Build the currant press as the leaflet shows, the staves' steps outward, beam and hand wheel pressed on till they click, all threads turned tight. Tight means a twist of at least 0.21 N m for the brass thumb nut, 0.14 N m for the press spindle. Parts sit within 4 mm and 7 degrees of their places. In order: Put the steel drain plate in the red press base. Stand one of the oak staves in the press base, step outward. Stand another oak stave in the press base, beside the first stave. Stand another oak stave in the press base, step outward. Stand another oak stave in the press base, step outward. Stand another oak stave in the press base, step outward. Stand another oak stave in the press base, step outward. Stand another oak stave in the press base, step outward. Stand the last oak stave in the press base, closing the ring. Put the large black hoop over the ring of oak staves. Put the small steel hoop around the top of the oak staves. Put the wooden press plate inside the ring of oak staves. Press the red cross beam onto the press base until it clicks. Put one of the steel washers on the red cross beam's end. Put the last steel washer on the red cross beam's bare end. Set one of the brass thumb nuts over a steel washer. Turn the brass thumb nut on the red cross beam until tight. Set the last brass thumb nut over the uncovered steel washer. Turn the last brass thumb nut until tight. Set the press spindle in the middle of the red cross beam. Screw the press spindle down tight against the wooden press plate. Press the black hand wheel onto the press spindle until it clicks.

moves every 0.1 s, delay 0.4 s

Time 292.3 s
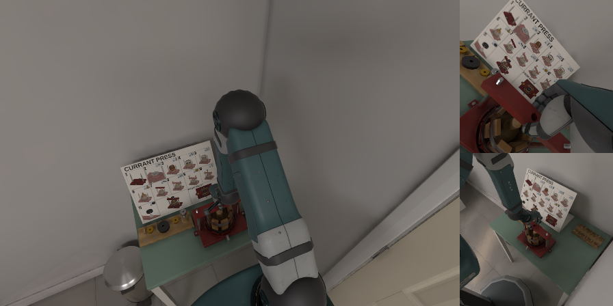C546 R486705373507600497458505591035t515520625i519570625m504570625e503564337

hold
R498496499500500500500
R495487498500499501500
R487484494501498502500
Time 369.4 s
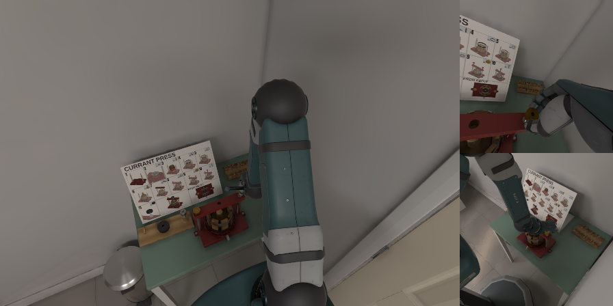C546 R510696382479598504519500598022t514528624i524564626m507564625e521559336

R499508502499498499500
R499510501
R500509500
R500506500
R500502500501501501500
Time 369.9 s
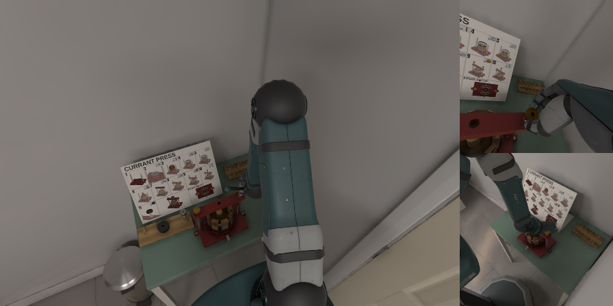C546 R510697382479598503518500598022t514528624i524564626m507564625e521559336

R501501499502508506500t502513497m499496499
R502502498504516512500t503514496i498491497m499495498
R503502497506520516500t503516495i498490497m499494498
R503502497506519517500m500494498
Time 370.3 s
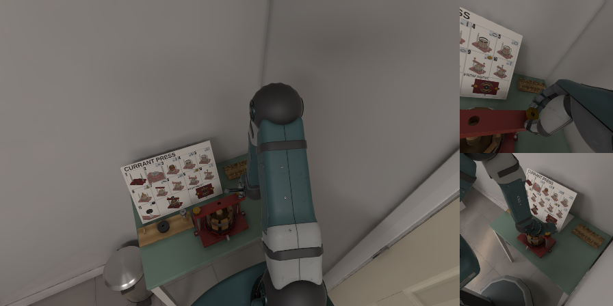C546 R510700383480598503517501598022t514528624i524564626m507564625e520562339

R502501498504512511500t503515496
hold
R500501500501501501500t503512497i499490497m500496499
Rt502510497i499492497m500497499
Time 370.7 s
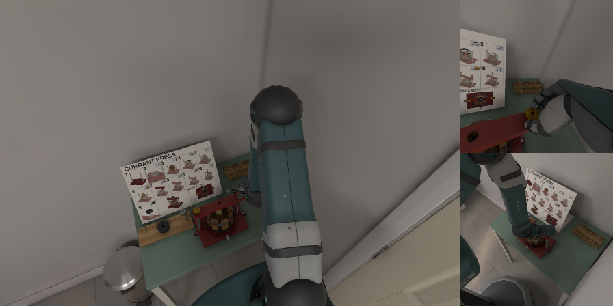C546 R510700382464592515538500592021t514528624i524565626m506564625e521564341

Rt502511497i498491497
Rt502509498i498493498
Rt501503500i500498500m500499500
Rt500499500i501501500m500501500
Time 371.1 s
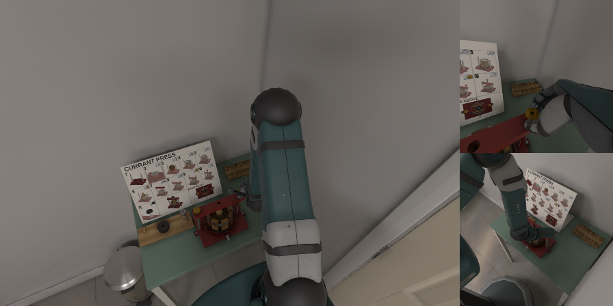C546 R510700382460589520545500589021t515528624i525565626m506564625e521567343

Rt500497500i500503500m500503500
Rt500495500i500505500m500505500
Rt500488500i500514500m500514501
Rt500491500i499510500m500511501
Rm500507500
Rm500501500
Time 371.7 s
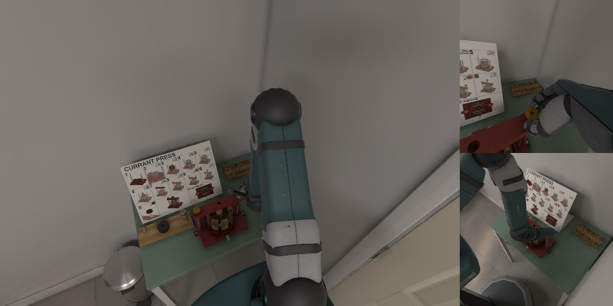C546 R510701382460589520545500589025t515526624i525566626m506566624e521567343

hold
R500500500499498499500
R499499501498490491500
R497498502497480482500
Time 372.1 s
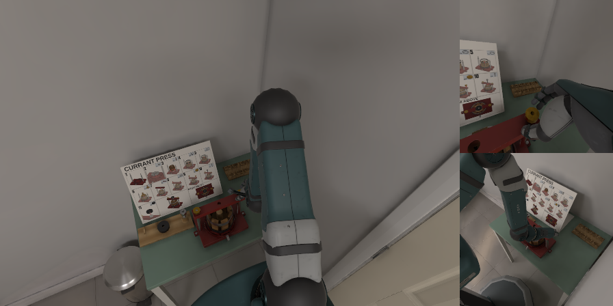C546 R510701382460589520545500589046t515516624i524578626m506577625e521567343

R496498502496474478500
R496499503496472477500
R496500506496473479500
R494501509496476482500
R489501511498483489500
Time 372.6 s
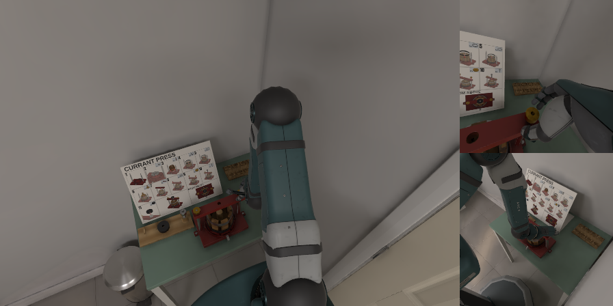C546 R510701382469594513531497595047t515516624i524578626m506577625e521565341

R484501511499491496500
R485500513500496500500
R491500517t501504500
R499500519501501500500
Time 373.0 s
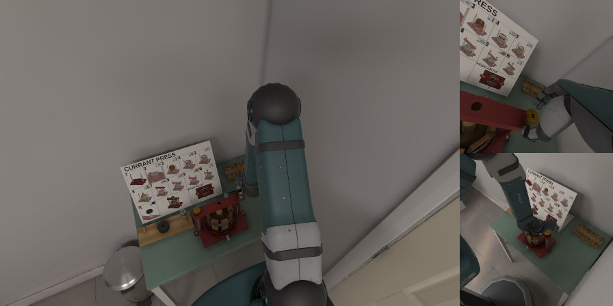C546 R509701384496600501493499600047t515516624i524578626m506577625e519562339

R507500518500503500500t498509500
R514500513500504500500t495509500
R519500506501504500500t490508499
R519501495500504500500t488502499
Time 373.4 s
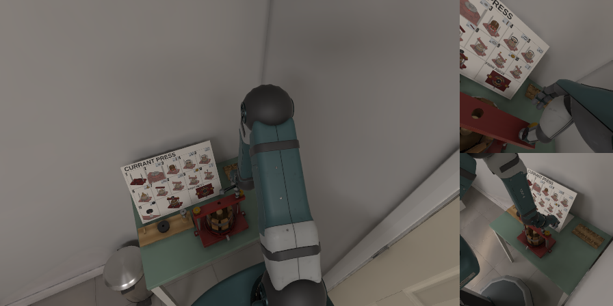C546 R504701390500600500484500599052t517510625i524578626m506577625e516563339

R515501488500503500500t490497500
R507501483t493494500
R501501481t497492501
R493500484500498500500t502494501
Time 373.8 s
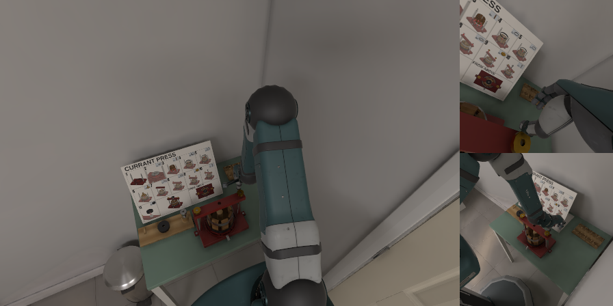C546 R509701395500600500488500599039t520523624i524578626m506577625e519564340

R486500488500497500500t505495501
R482500496500496500500t506498500
R481500503500496500500t507500500
R485500511500497500500t506502500
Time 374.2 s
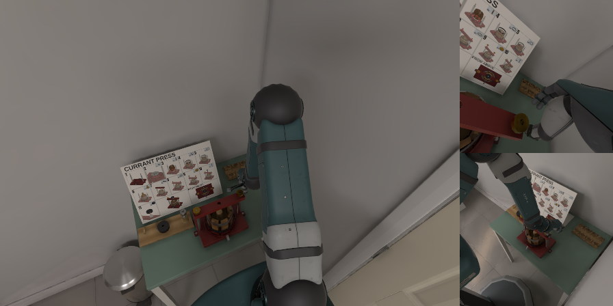C546 R512701389500600500491500600042t509520624i524578626m506577625e521563339

R491500517t504505500
R500500519500501500500t502506500
R507500517500503500500t499507499
R514500512500504500500t496507499
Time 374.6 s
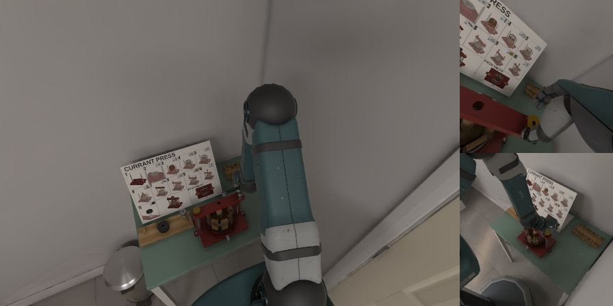C546 R506701387500600500485500599051t513512624i524578626m506577625e517563339

R519500506501504500500t492505499
R519501496500504500500t490501500
R516502487500503500500t490497501
R508502482t492494501
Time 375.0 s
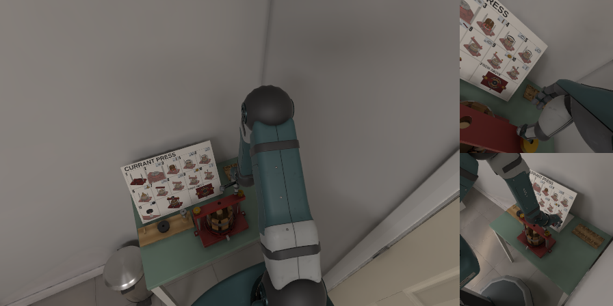C546 R505701393500600500486500599048t523515624i524578626m506577625e517564340

R501501481t495491501
R493501483500498500500t499490501
R486501487500496500500t502491501
R482500495500495500500t505494501
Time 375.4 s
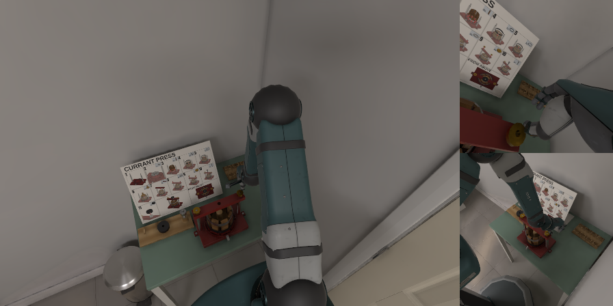C546 R512701393500600500491500600037t515525623i524578626m506577625e520564340

R482500503500496500500t506498500
R486500511500497500500t505501500
R491500516t505504500
R499500518500501500500t502506500
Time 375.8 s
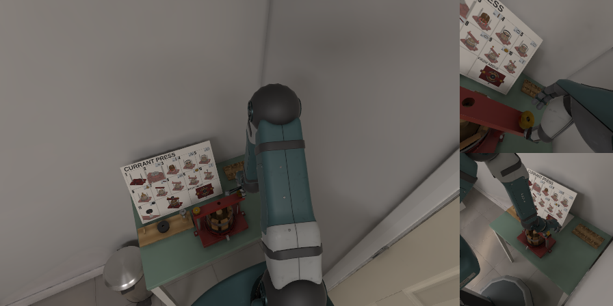C546 R510701387500600500488500599048t508514624i524578626m506577625e519563339

R507500517500502500500t500509500
R515500512500504500500t496511500
R519500506500504500500t491510499
R519501496500504500500
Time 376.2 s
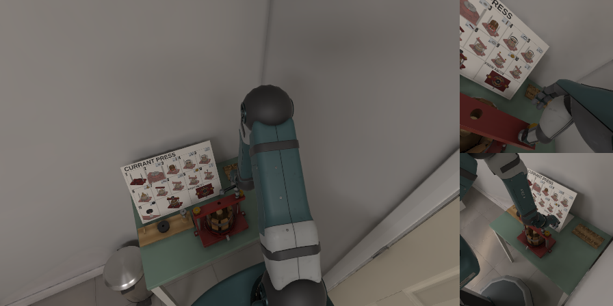C546 R504701390500600500484500599055t517508625i524578626m506577625e516564340

R516502488t489498500
R508501482t492495500
R502501481t495492501
R500501486t498491501
